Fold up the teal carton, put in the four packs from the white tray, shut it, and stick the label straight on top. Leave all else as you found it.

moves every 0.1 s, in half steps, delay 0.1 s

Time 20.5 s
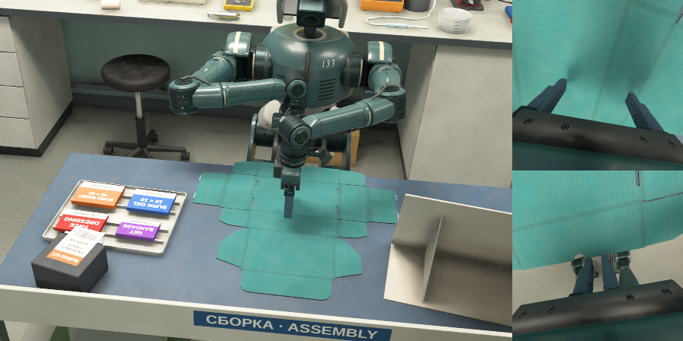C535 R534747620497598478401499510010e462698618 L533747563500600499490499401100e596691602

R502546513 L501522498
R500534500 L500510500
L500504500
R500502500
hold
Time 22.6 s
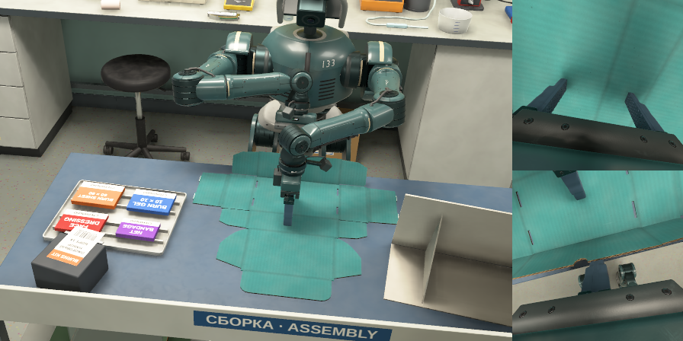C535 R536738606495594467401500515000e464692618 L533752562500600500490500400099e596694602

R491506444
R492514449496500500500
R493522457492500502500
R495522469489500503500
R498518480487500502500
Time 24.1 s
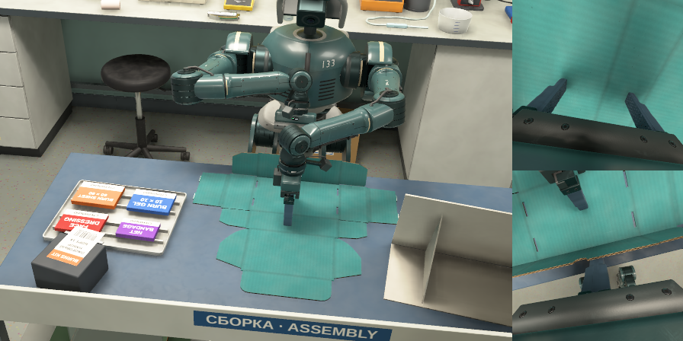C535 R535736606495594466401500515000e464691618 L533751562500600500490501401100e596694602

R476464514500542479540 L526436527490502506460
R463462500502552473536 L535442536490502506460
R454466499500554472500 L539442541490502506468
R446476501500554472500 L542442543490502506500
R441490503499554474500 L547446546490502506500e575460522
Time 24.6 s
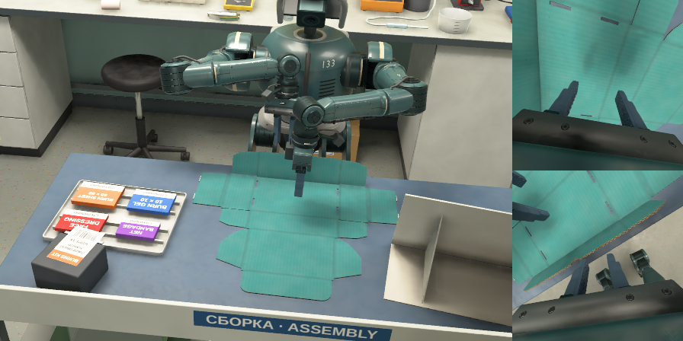C535 R528728611500594467414517548036e454686624 L540735569496600492488492401059e610684603

R440500504499554474500 L557460549492502507500e583474525
R440504507499554474500 L566476554492502507500e588488528
R446506506499554474500 L568496553491502504500e589498530
R449506505500554472500 L569506552491502504500
R456504505500554472500 L569510549493502505500
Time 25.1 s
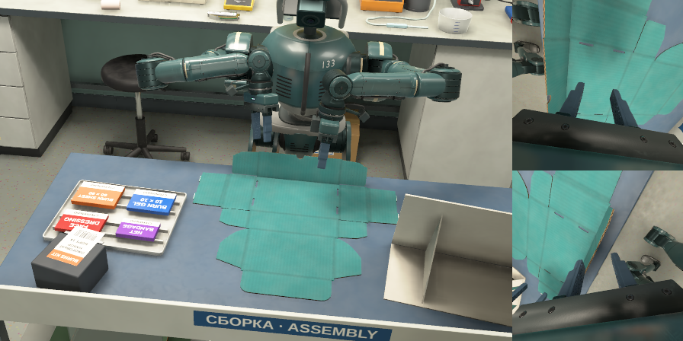C535 R513727612507593464455535582045e436691638 L555726582490598482487481403045e633679610

R465504505500554472500 L565510547492502507500
R476502502501554475500 L560510544490504506500
R486502501500550477500 L557508542491504504500
R493502500500532484500 L552508537491502504500
L544506532490502506500
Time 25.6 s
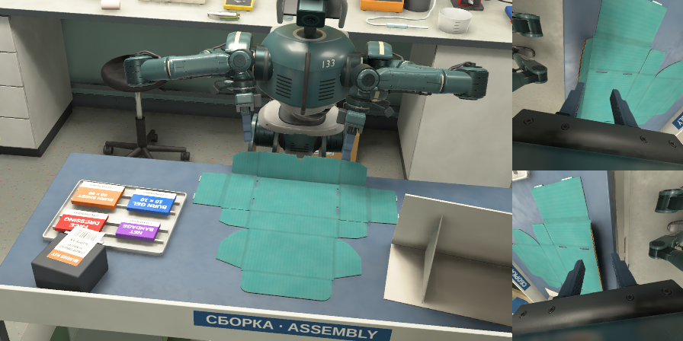C535 R504728613511590458508541591045e426695649 L572728595484595473486471405045e654683621

L538506526490502506500
L531504522493502505500
L522504515493502505500
L511502509490502506500
L506502506
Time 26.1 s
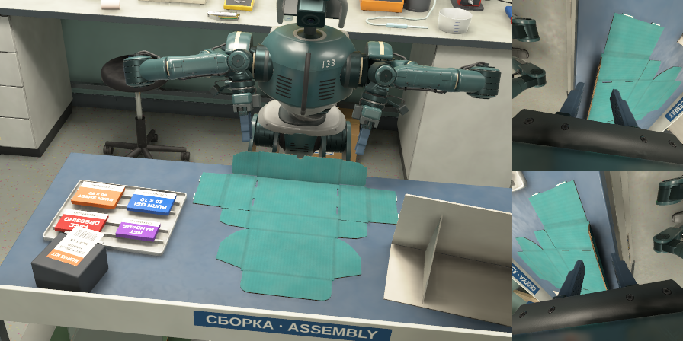C535 R504728613512590458513540590045e426696650 L581729601479591465486462408045e667688633

hold
hold
R494520490499500502485 L499520490500500500485
R489540480497500501500 L498540480
R484550475498498499500 L496550475497498501500e498516492
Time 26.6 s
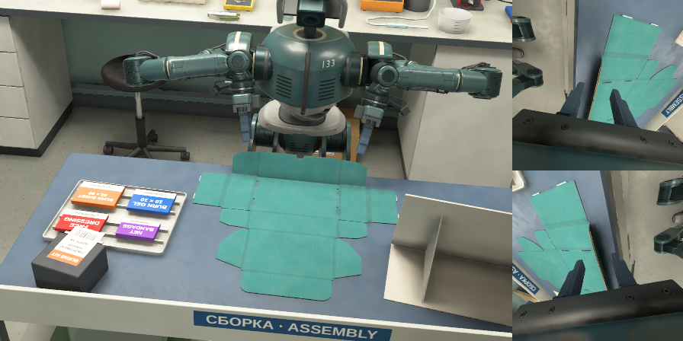C535 R504729613511590458513541590045e426696650 L582731602477590463486459410040e668690634

R483548477497498501500e487520518 L495546476e498514492
R488538481497498501500 L497536482497498501500e495508493
R494526487497498501461 L498526487498498499470e498510492
R497512494 L499512495e500506496
hold
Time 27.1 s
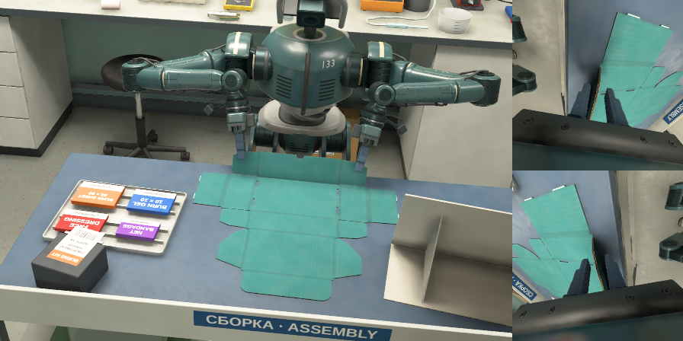C535 R501740607512589456511543590021e423702653 L581742596477589461488457410021e667693632

hold
hold
hold
hold
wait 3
R500500500502496501500 L501500498500502500500
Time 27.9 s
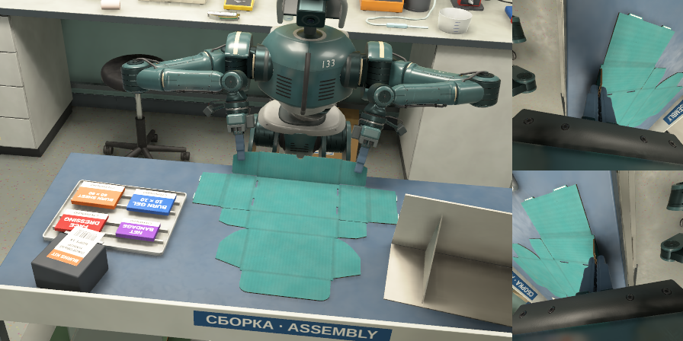C535 R500740607511589456512543589001e423702654 L581742596478589461488457410002e667693632

R500498493502482508500 L498496492498518492500
R499494486503462518500 L497492485497538482500
R504490477505436528500 L490488478496562470500
R508488470506416538500 L484486472495582460500
R518488469506404545500 L477486473494596455500e453472457
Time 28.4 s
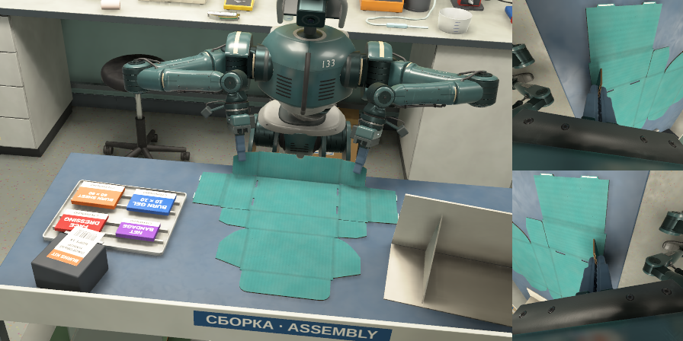C535 R501738603511592462473540588001e425701651 L580740593479592467451461422002e665692629

R524490470506398550500 L470488476491602451500e442468453
R531494474506394550500 L464490482492604449500e434468450
R534498481506394550500 L460494489492604449500e429472452
R538502490508392551500 L460498498491606448500e427472458
R538506499507392552500 L462502506491606448500e426474464
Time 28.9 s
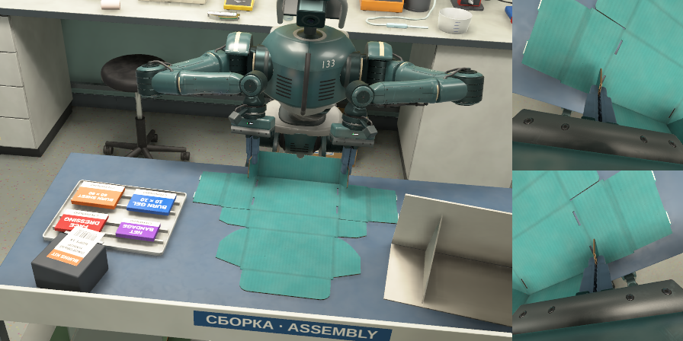C535 R509735596499596472404507526002e437695635 L570737588494597475400494500002e649684617

R535512507509392552500 L465506512491606448500e434478471
R531516514509390552500 L470510520493608448500e437480477
R526518522509392552500 L479514525493606448500e447482483
R518520524507402548500e543460486 L487516527493598452500e459486490
R503516518504438533500e524460498 L497512517495564469500
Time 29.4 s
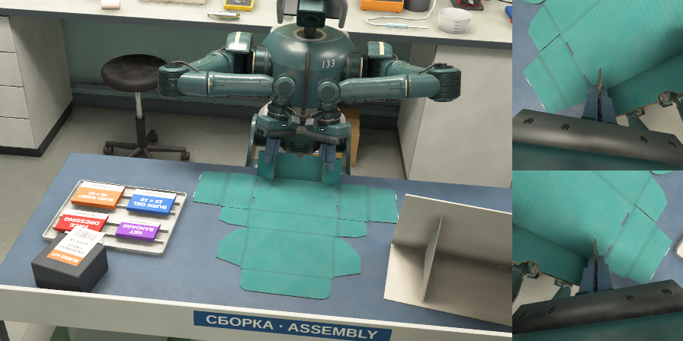C535 R520737598483593469429467438002e453690624 L560739593509594466448533578003e631678609

R492510507504476514500
L514502496500506496500
R486506501502496504500 L515502497
hold
R484504500501500503513 L515502497498500499512
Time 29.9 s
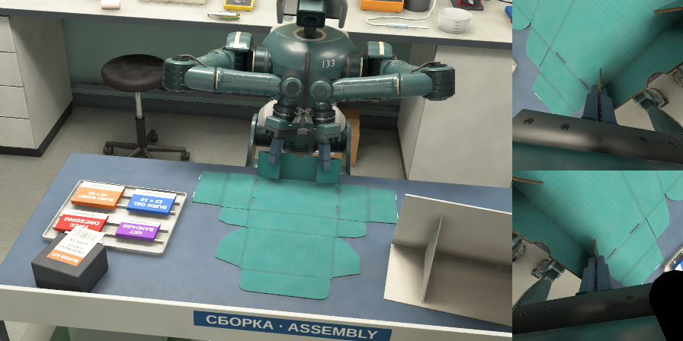C535 R522738600481592467445462426002e457684623 L559740595511593464466538586003e626677608

R480502495501518494500 L519500490500482507500
R479498488499542481521 L516496484501460522518
R477492484496570467500 L517490478503432534500
R471490483494590458500 L526490476505410544500
R464492486493600452500 L531492479506400550500
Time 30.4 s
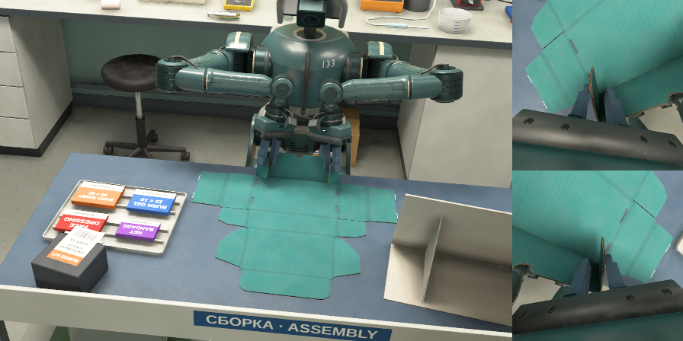C535 R517737597485595472416473454025e452686625 L563739591507595469431527567025e632679610

R461492491494600455500 L535492483507400548500e563516527
R466484503495588460500 L533484496507414541500
R475472516496570467500e459496539 L527472509503432532500
R486456524498544480500e473480531 L520456521502456520500
R489446526499522490475 L509446521501478510475
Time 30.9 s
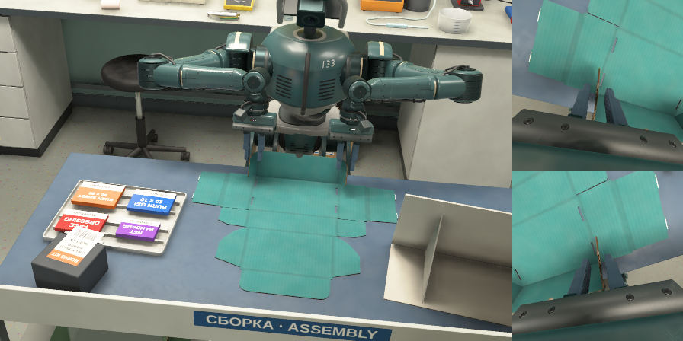C535 R508732598500596473404508529025e438690635 L571734590494596474400493497025e648682616

R465464512504504498500 L481460489506496501500
R434488494509494501500 L455480453512508495500
R413502482512492500500 L435494432515512495500
R409502482511492502500 L434500430513514494500
R407498485511490502500 L442520436513514494500
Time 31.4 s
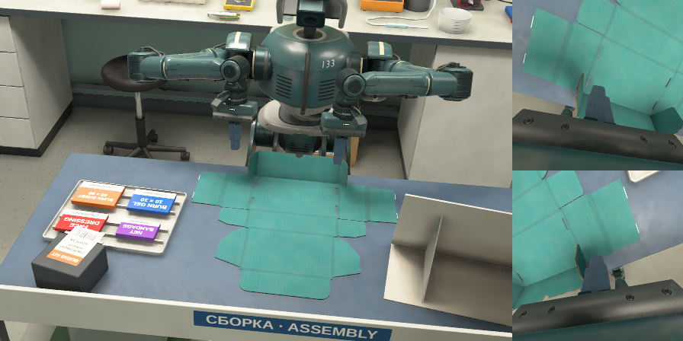C535 R493726599502598479405508530000e430690645 L562726581494598483400493497000e639679613

R406500483511490502500 L449546448513514494500
R408512479511490502500 L465562464512512495500
R419524476511492502500 L481564480512512495500
R440540472510492503500e496510507 L492552491513512494500
R460554470510490503500 L495534497512512495500e477514491
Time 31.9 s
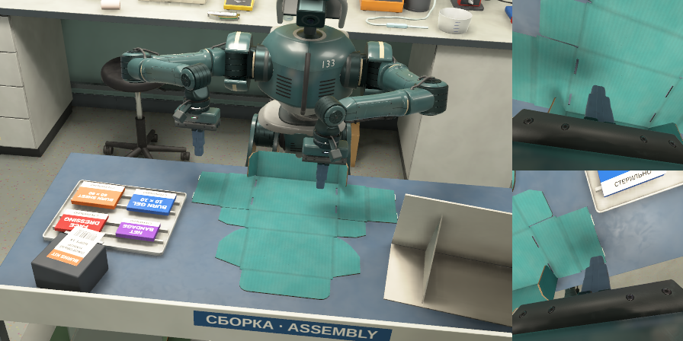C535 R470729593503599489403505523000e423695655 L553739571498600496400499508000e622686605

R477554473508490502500 L498516499506508497500e486500496
R487548479509492501500
R493536484511492502500 L500502500
R495522488509492501500
R499510495506494501500
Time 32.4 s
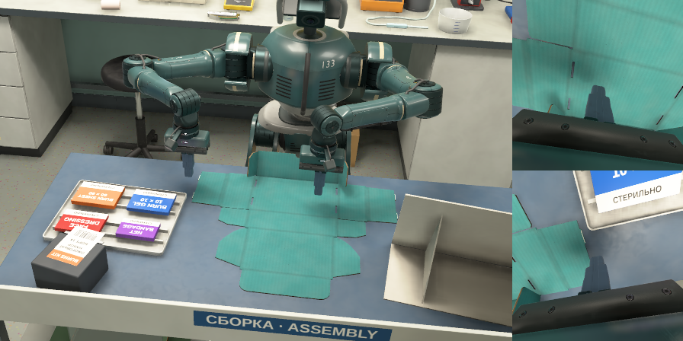C535 R465741587502600498401502514000e424698652 L552742571500600500401500513000e619687604

hold
hold
hold
R502524501 L498528503
R502546504 L495554509
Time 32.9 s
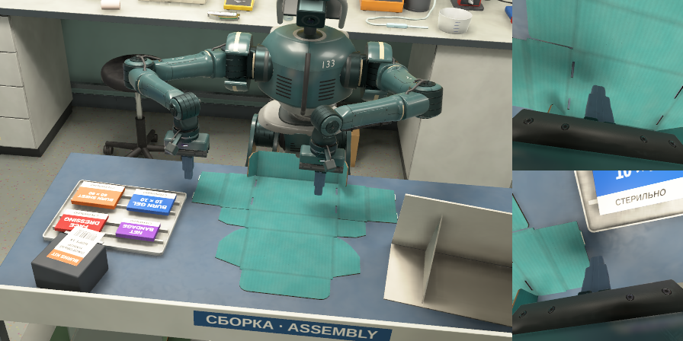C535 R465742587502600500401502513000e425698650 L552743571500600500401500513000e619687604

R502550504 L495558509
R503536502 L496542507
R503520502 L498524503
hold
hold
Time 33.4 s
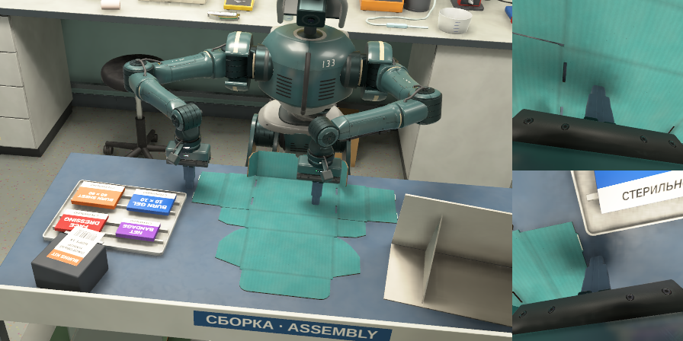C535 R466750587501600499401501513000e425701651 L551751572500600499401500513000e619692603

R514508499 L499520502
R523506497
R524504498 L499522502
R514502499
R508490498
R510478499
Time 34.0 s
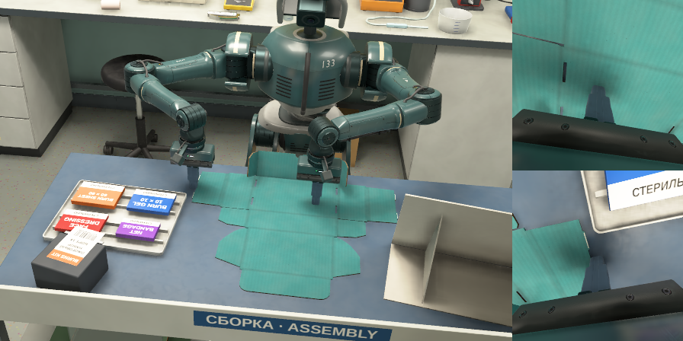C535 R468750587500600500401500513000e426701649 L551751572500600499401500513000e619692603

R514466496
R521460496
R526460494
R534462494
R541466493
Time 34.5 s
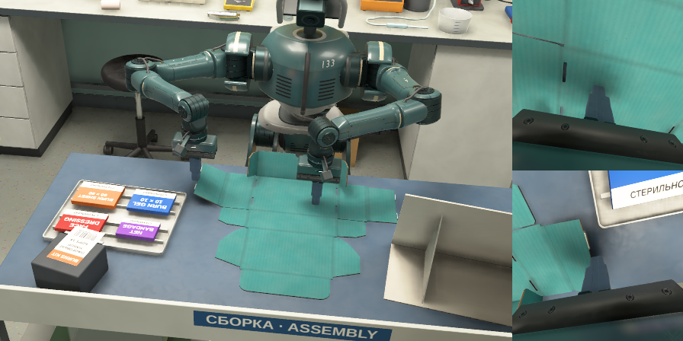C535 R470742587500600500401500513000e427698647 L551751572500600499401500513000e619692603

R538476494
R494502499
R447530504
R444560505
R474574501
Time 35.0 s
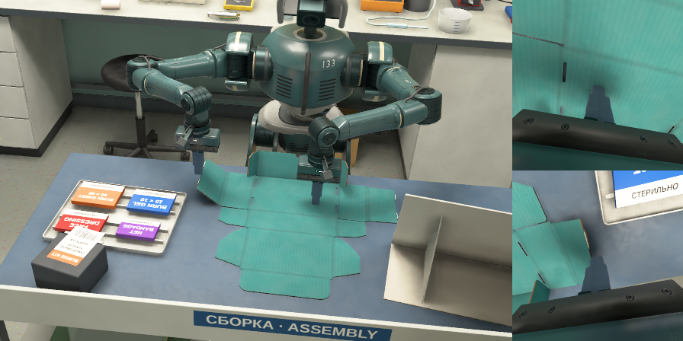C535 R470739587501600500401501513000e427698647 L551751572500600499401500513000e619692603

R498556499
R508522498
R514498496
R518488497e504490493
R524472495e511480485
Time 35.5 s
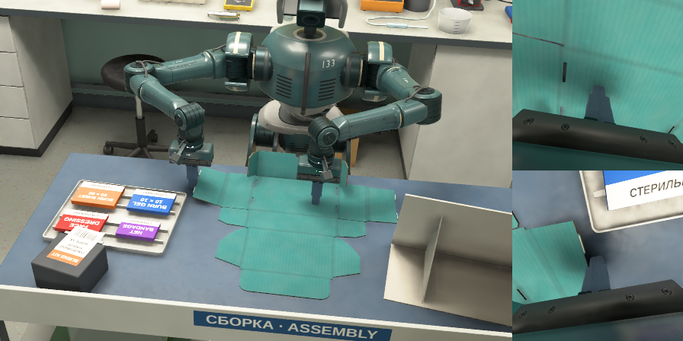C535 R468749587501600500401501513000e426702649 L551751572500600499401500513000e619692603

R534460494
R546458492
R556464491
R563480490
R569494489500500496500
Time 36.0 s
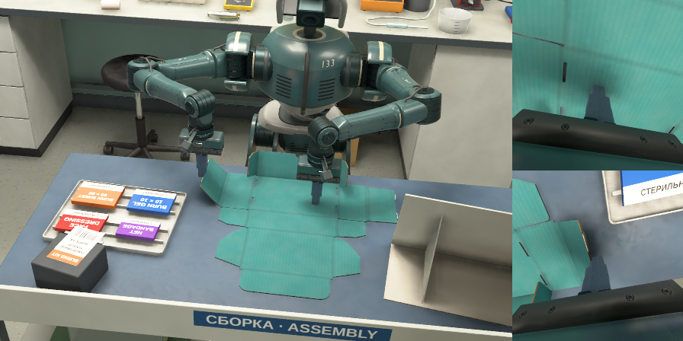C535 R476739587501600500401501513000e429696644 L551751572500600499401501513000e619692603

R556500491498500483500
R542510492496500470500
R519524495496500467500
R503538499496500470500
R490548501
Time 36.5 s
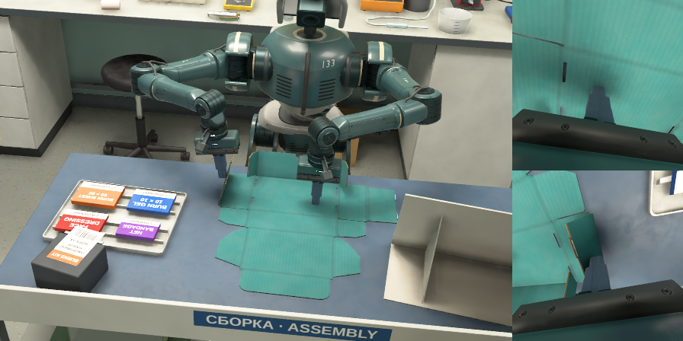C535 R488739585517598498402518512000e431699642 L551751572500600499401500513000e619692603

R486546501500500493500
R488532500
hold
R501494498501500503500
R506474497501500505500
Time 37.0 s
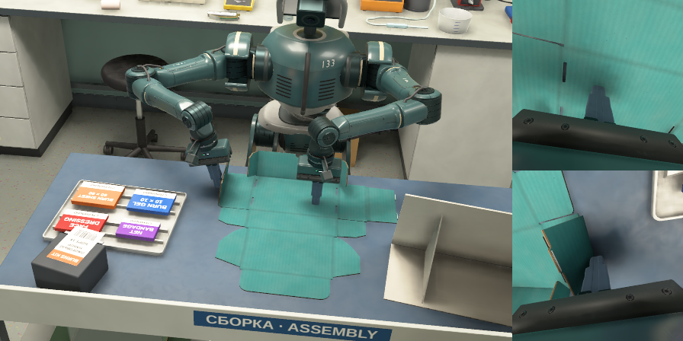C535 R486747585526597496404526512000e427704647 L551751572500600499401500513000e619692603

R519456495501500505500
R529450494501500505500e517472478
R536452493500500504500e522470474
R544456491500500504500e531470467
R552466491501500505500
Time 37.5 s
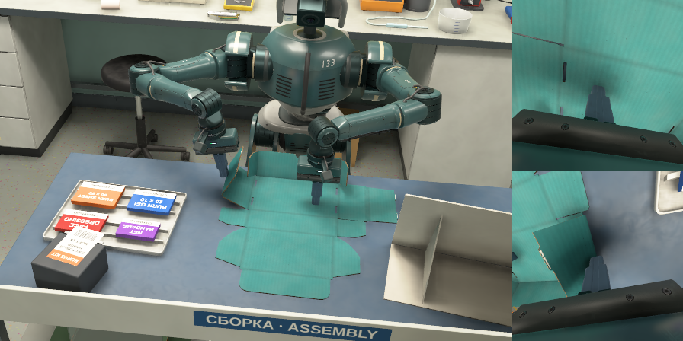C535 R490737585521598497403521513000e431698642 L551751572500600499401500513000e619692603

R554474490501500505500
R559484490500500504500
R560492488500500504500
R562498489501500505500
R557504489501500505500
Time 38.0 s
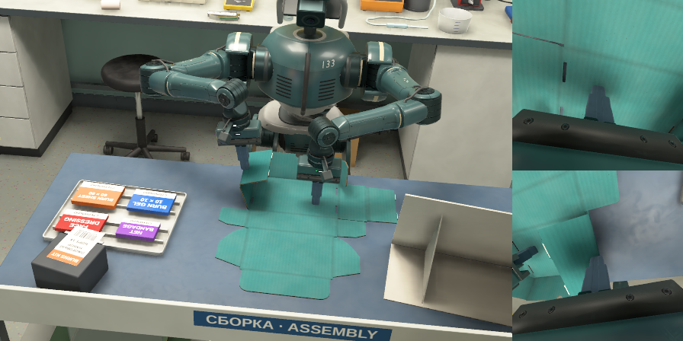C535 R505730583516599498402516513000e441693632 L551751572500600499401500513000e619692603

R536506490
hold
R500504496
hold
R491502495
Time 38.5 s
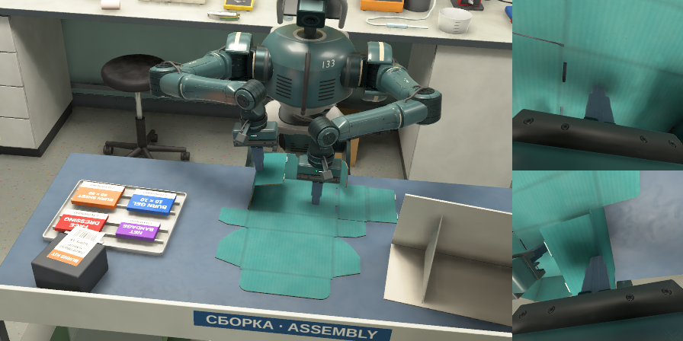C535 R513730582514599499402514513000e447692627 L551751572500600499401500513000e619692603

R453502494
R412500493499500502500
R401508496500500504500
R415510499500500507500 L498516503
R429496498501500510500e477490524 L498490503
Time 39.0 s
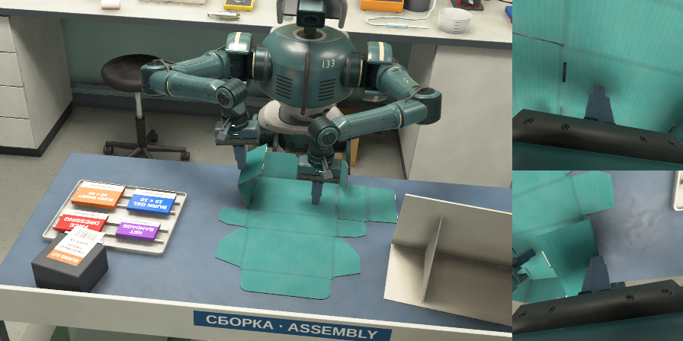C535 R499729582513599498402513512000e440693633 L551751572500600499401500513000e619692603

R439474495502500513500 L502460501
R456442493500500512500 L517434494
R476422493501500510500e515454497 L538430487
R509424492e528442491 L558440483
R539442492e539440485 L576456484
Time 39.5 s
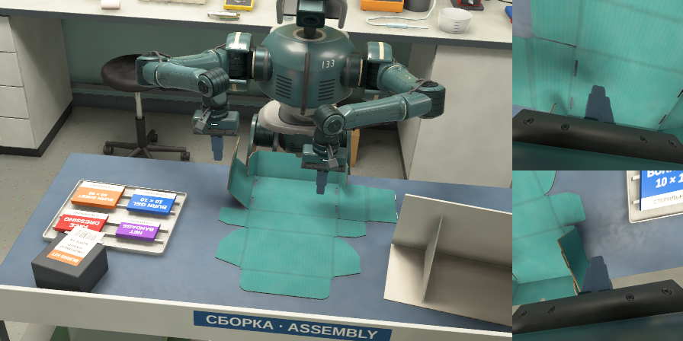C535 R485719581504600500401505512000e438687637 L555740571500600500401500513000e622687604

R568468491499500502500e548452477 L589482489502500501500
R585490489e556470468 L594504494
R595502488501500503500e563482463 L597520496
R598508487 L597522496500500500500
R592522489 L593522498
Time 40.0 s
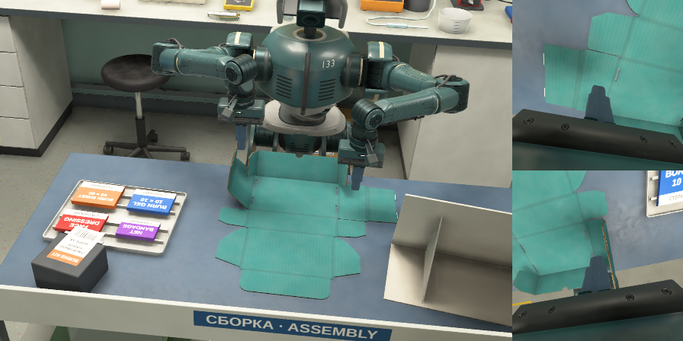C535 R503711578502600500401502512000e451676630 L578736568499600500401499513000e640687611

R579542490 L588520500
R554564494499500502500 L580520498500500500500
R529576498 L571518497
R512578500 L559514497e532506525
R504574500 L549510498e525504521
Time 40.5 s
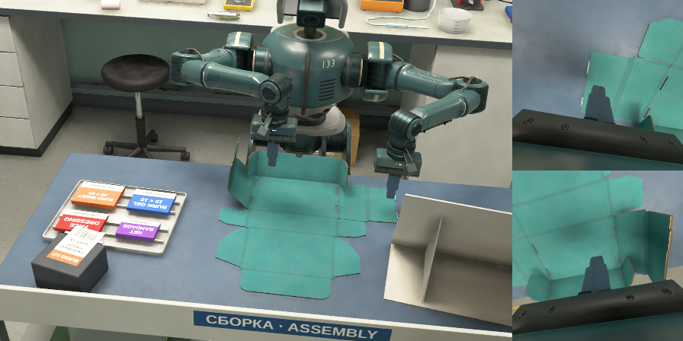C535 R521724576501600500401501512000e462680622 L601742568499600500401499513000e655692619

R504562500 L535508499e520502518
R504550500499500502500 L521506500
R503534499 L509502501
R502524501
hold
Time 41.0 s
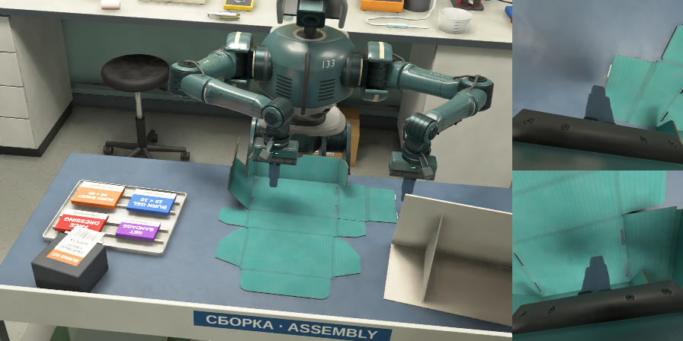C535 R522739576500600500401500512000e462687620 L609744568499600500401499513000e659692623

hold
hold
R503528499 L500524500
R503554499 L499546502
R504558500502500501500 L501550503502498501500
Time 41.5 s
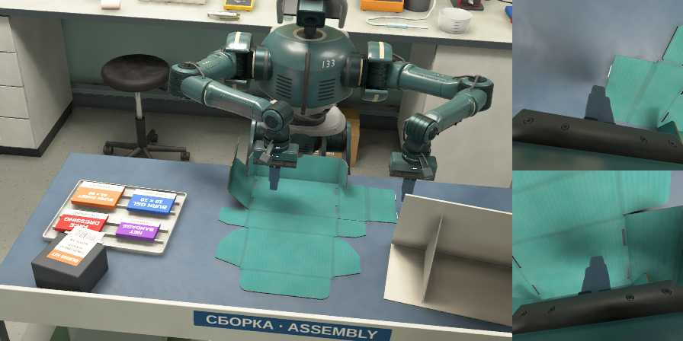C535 R522742576500600499401500513000e461689620 L609745568499600500401499513000e660693623

R504542500e505512496 L501536503
R502524501 L502520501
hold
R500520500
hold
L498510499
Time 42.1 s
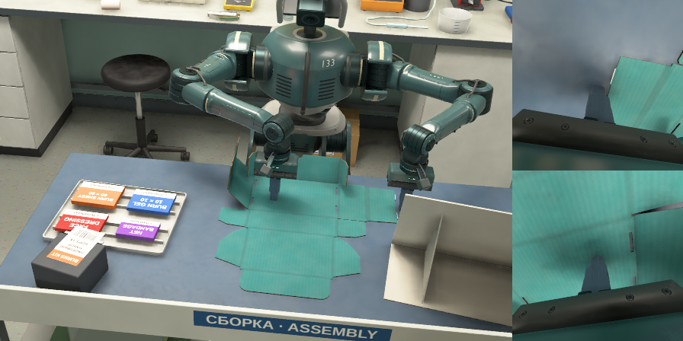C535 R523749576500600499401500513000e462691619 L609752568499600500401499512000e660696623

L488508500
R500522500 L480506502
L477504503
L486502501
L491490499
